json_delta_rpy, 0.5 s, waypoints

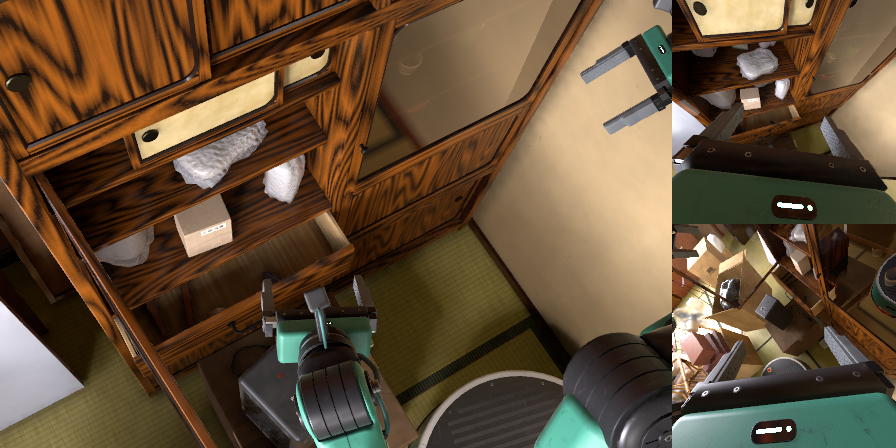R 503 10 638, -3 75 -66, 92 -24 -31, 110. L 333 517 627, 80 -16 -58, -21 -98 -3, 110. Camera 35 669 1581, 36 -20 -91, -30 -95 9

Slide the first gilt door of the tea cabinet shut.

{"right": {"position": {"x": 0.3, "y": 0.3, "z": -0.7}}, "left": {"position": {"x": 37.2, "y": -15.1, "z": -4.0}, "rotation": {"roll": -1.0, "pitch": -2.6, "yaw": 2.0}, "grip": 0.24}}
